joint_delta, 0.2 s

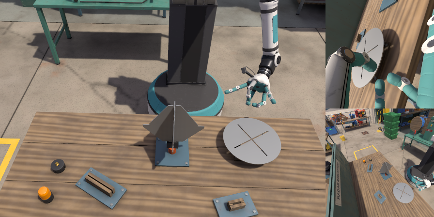R joints -36 85 72 -102 61 -3, 702 208 87, 79 -48 -37, -11 49 -87, 26, tips 0 -21 133, 112 -36 130, 12 17 133, -12 17 133, -112 -36 130. Torso joints 823. Base. Camera 1548 -186 976, -67 0 -74, 0 100 1

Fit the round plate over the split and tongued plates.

R506550465391498417501t500500500i502500498m500500500r499500500l498500498 B500500500
